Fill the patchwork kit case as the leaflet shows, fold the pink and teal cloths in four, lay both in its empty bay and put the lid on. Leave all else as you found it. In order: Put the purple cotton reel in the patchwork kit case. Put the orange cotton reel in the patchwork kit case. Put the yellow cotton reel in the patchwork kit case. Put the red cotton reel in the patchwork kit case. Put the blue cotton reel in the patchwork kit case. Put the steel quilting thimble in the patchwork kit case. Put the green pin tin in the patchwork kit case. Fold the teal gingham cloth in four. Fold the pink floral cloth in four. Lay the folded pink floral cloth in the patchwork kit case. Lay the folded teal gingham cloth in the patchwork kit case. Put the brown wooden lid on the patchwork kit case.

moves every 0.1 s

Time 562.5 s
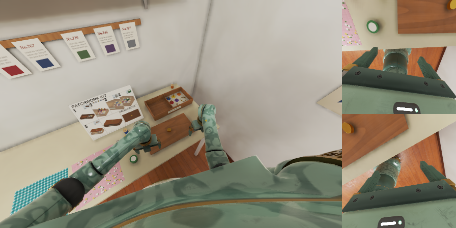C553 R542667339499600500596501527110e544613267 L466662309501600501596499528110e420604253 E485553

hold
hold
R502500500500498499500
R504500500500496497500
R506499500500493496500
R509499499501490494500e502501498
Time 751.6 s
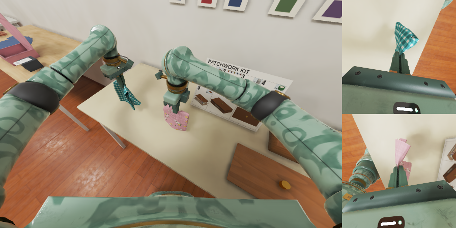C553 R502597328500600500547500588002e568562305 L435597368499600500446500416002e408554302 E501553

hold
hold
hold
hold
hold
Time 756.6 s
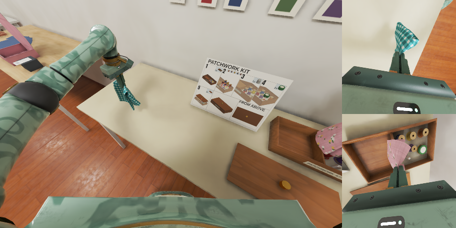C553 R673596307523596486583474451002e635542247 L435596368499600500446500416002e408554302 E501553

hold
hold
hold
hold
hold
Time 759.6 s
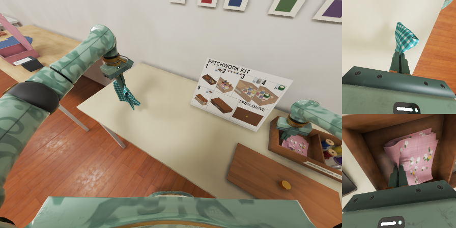C553 R651644320523596486583474450002e625564262 L435597368500600500446500416002e408554302 E501553

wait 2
R500499499500500500513 L500495497
R499500499501501500500 L500489493
R498500500502500502500 L500478487
R498499501502500504500 L500467481
R496498502504500508500 L500459476
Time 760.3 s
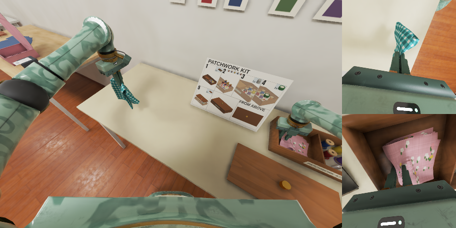C553 R650644321520597488583477450015e625563262 L435588363499600501446500416002e402550300 E501553

R493498503507500512500 L500455474
R493498503508500513500 L500457475
R494496504507500511500 L500462477
R495489503505500507500 L500473484
R495479502 L499483490
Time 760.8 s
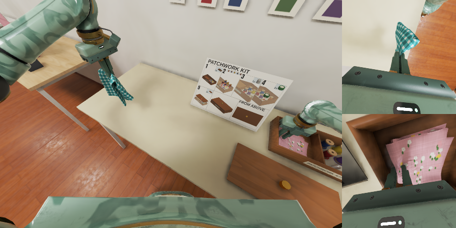C553 R647641323501600499586498448015e628561258 L436569352499600501445500416002e394537297 E501553

R495466501 L499492495499500499500
R492457501500500501500 L500497497
R480461502500497501500 L500499499
R466471503500494500500
R453483502499493500500
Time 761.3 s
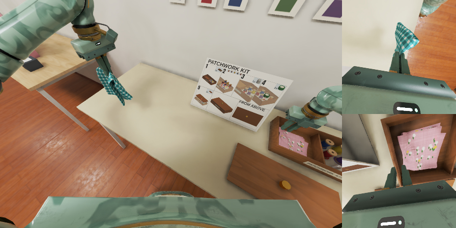C553 R638624324501600500588500452015e632553253 L435567350500600500445500416002e393535296 E501553

R446490503499492501500e500495502
R443494503500492501500e498500507
R442494504500492500500e496504510
R441494504500491500500
R443494504500491501500
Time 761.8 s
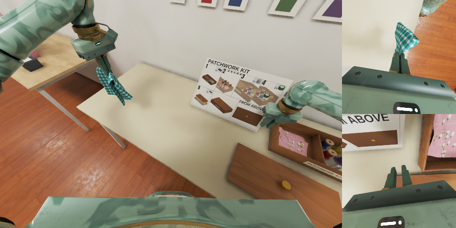C553 R609620325501600500594499465015e630554257 L435567350500600500445500416002e393535296 E501553

R442494504500492501500
R443494503500492501500
R444494503500492500500
R443494503500491500500
R443494504500492501500
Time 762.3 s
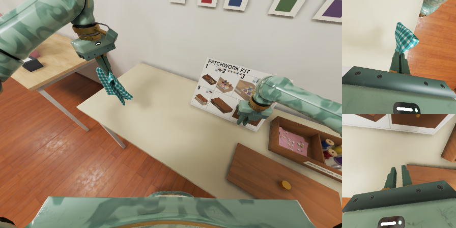C553 R579617327501600500598499480015e623559270 L435567350500600500445500416002e393535296 E501553

R442494504500492501500
R443494503500491500500
R445494503500492500500
R448494503500493501500
R454495503500493501500
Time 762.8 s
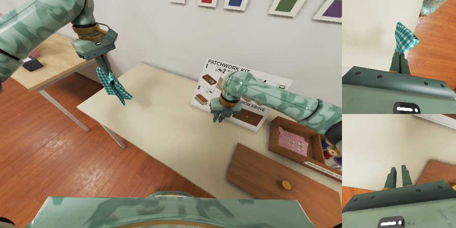C553 R550614328501600500600499494015e608562286 L435567350500600500445500416002e393535296 E501553

R467496502500495500500
R480497501500497500500
R491498500
R497500499
hold
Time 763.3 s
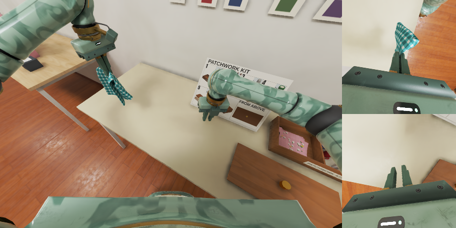C553 R540613329501600500600499500015e601562292 L435567350500600500445500416002e393535296 E501553

hold
hold
B500496494
B501489484
B502480472
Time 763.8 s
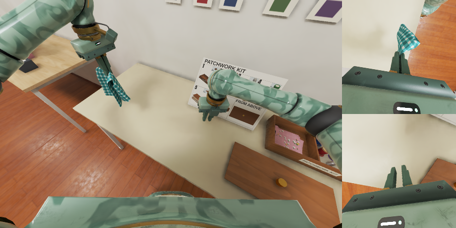C553 R540613329501600500600499500015e600562293 L436567350501600500445500416002e392535295 E501553

B502472461
L503499500500500501500 B501464450
B501457441
B501452433
B501448427
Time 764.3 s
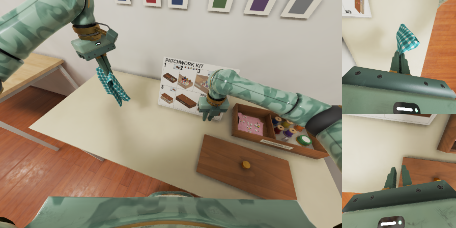C553 R540613329500600500600500500015e597562294 L436567350500600500445500416002e389535293 E501553

B501445422
B501442419
B501442418
B501443420
B501445423
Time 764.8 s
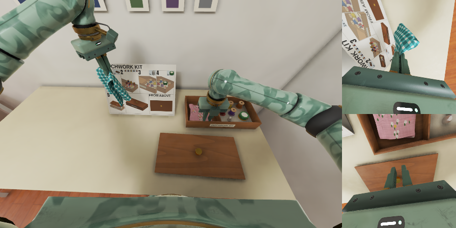C553 R540613329500600499600500500015e596562294 L435567350499600499445499416002e388535292 E501553

B501448427
B502453433
B502458441
B502465451
B501472461
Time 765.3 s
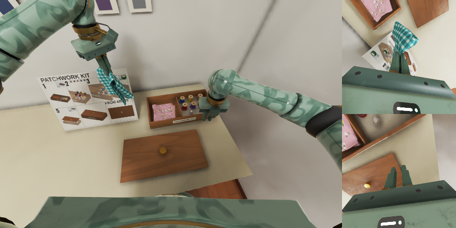C553 R540613329500600500600500500015e598562293 L435566350499600500446499416002e390535294 E501553

B501480472
B501488483
hold
hold
hold
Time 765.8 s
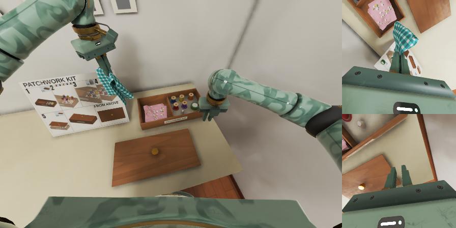C553 R540613329500600500600500500015e602562292 L435567350500600500446500416002e394535296 E501553

hold
hold
hold
hold
hold
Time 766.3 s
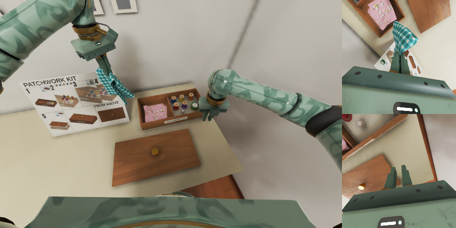C553 R540613329500600500600500500015e601562292 L436567350500600500445500416002e393535296 E501553

hold
hold
hold
hold
hold
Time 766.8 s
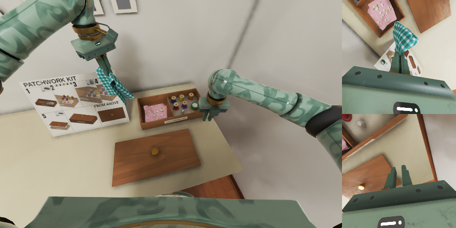C553 R540613329500600500600500500015e601562292 L435567350500600500446500416002e393535296 E501553

hold
hold
hold
hold
hold
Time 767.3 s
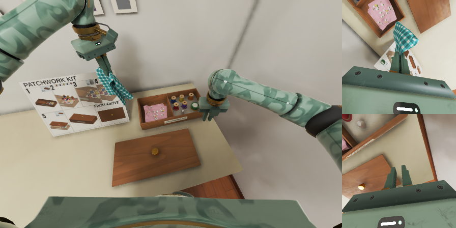C553 R540613329500600500600500500015e601562292 L435567350500600500446500416002e393535296 E501553

hold
hold
hold
L503502502501498500500
L507505505502495500500
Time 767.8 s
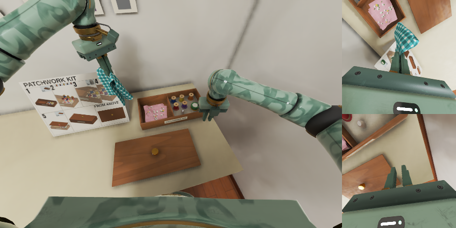C553 R540613329500600500600500500015e601562292 L436567351500600501447500415002e394535296 E501553

L513510510503491500500
L518515515504488499500
L522519519505485499500
L524520521507483499500
L525521522507481499500
